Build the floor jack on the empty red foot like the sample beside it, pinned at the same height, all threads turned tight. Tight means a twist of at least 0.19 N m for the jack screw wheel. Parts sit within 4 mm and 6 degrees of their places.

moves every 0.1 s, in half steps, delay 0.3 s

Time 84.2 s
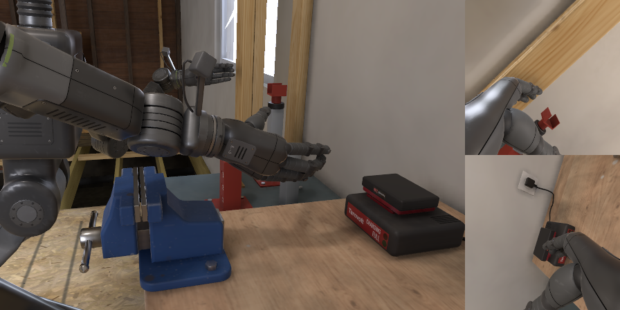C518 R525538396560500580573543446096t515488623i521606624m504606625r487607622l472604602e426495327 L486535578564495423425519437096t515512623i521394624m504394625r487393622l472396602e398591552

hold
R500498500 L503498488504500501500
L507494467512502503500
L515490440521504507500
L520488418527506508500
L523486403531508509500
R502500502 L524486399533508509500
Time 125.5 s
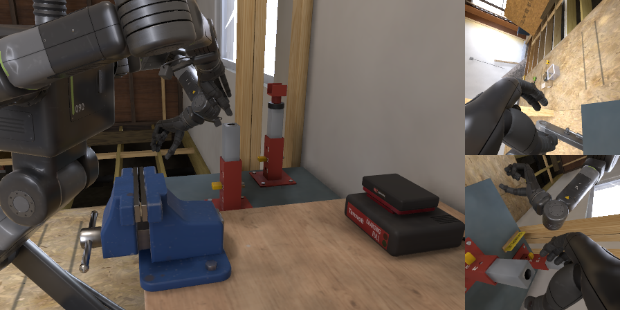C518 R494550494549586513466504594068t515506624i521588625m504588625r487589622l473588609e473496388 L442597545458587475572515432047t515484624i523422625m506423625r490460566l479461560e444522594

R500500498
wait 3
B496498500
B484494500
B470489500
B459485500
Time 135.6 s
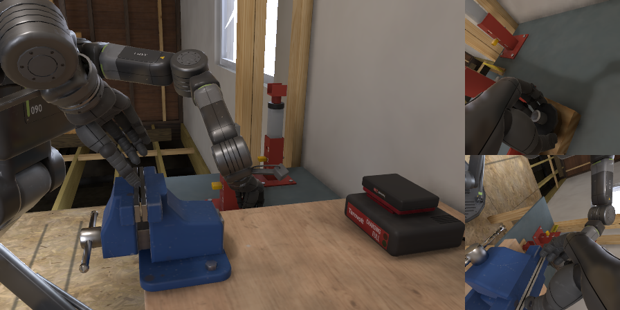C518 R464548378549586514466504594067t515506624i521588626m504588625r487589622l473589609e383519321 L513609457500600500465500406047t515482624i522421626m504420625r488427621l472413610e473526497

L491390525500498500500
L488386536
L485382542500496500500
L484382545
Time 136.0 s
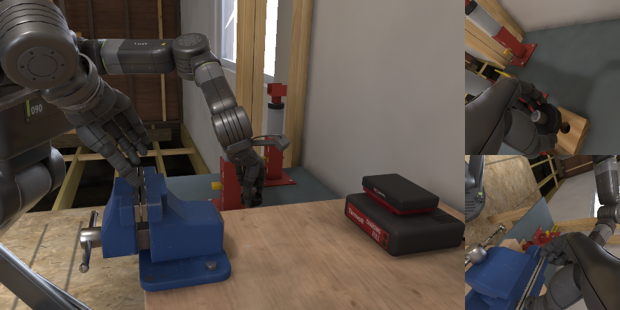C518 R464548378549586514466504594067t515506624i521588626m504588625r487589622l473589609e383519321 L513590459500600500465500406047t515482624i522421626m504420625r488427621l473412610e474514503

Ri501499500 L484382545
L484384547500496502500e474412539
L483386553e463398535
L479392562500494500500e452394540
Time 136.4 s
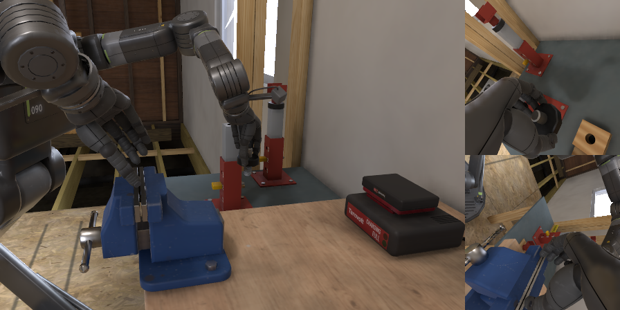C518 R464548378549586514466504594067t515506624i521588626m504588625r487589622l473589609e383519321 L510570466500600499467500406047t515482624i522421626m504420625r488427621l473412610e473503511

Ri500500499 L474404574500494500500e451414554
L471430589500494500500e454440570
L468460602500492500500
Ri501499500 L469498591
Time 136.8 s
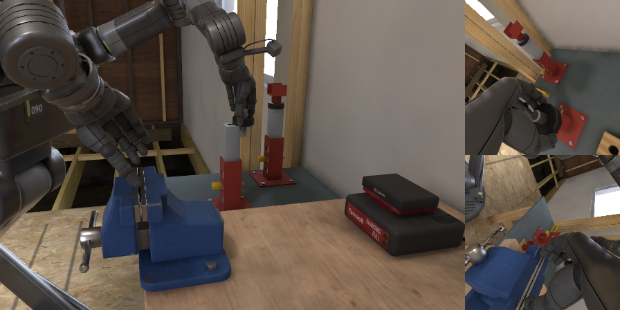C518 R464549378549586514466504594067t515506624i521588625m504588625r487589622l473589609e383519321 L506547479500600499470499405047t515482624i522421626m504420625r488427621l473412610e464481523

L480522564502496502500
Ri501500501 L491528531
hold
Ri500501501 L498502502500498500500
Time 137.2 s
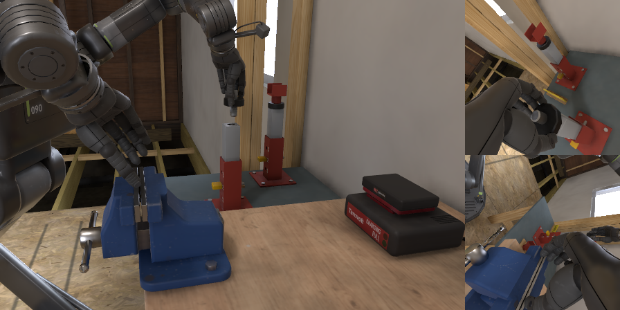C518 R464549378549586514466504594067t515506624i521587625m504588625r487589622l473589609e383519321 L501544495500600499474499404047t515482624i522421626m504420625r488427621l473412610e458477536

hold
hold
Ri501501500
L497498503500500498500
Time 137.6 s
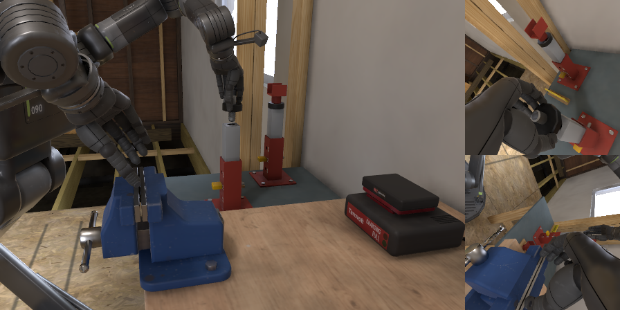C518 R464549378549586514466504594067t515506624i521588626m504588625r487589622l473589609e383519321 L500547497500600500475500403047t515482624i522421626m504420625r488427621l473412610e458479539

L497502503
L495502505497500497500
L495504505497500497500
L497504505
L498506502
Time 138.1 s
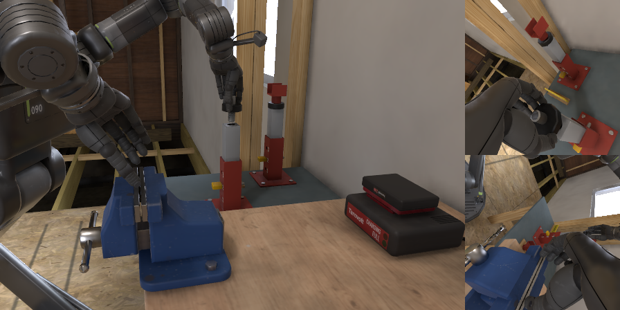C518 R464549378549586514466504594067t515506624i521588626m504588625r487589622l473589609e383519321 L500548497501600500475500403047t515482624i522421626m504420625r488427621l473412610e458479539

L498506502
L498508502
L498508502
L498508502
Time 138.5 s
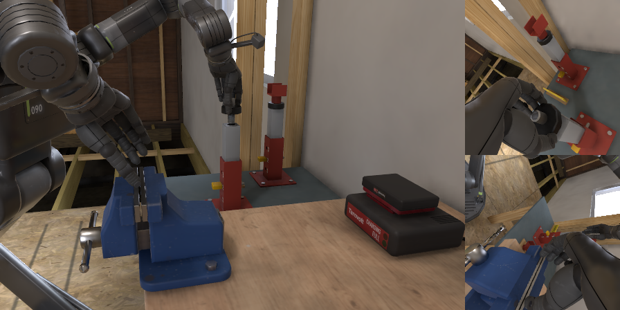C518 R464549378549586514466504594067t515506624i521588625m504588625r487589622l473589609e383519321 L500550498502600498475499403047t515482624i522421626m504420625r488427621l473412610e458480541

Ri500502500 L498506500
L498506500
L498506502
L498506502
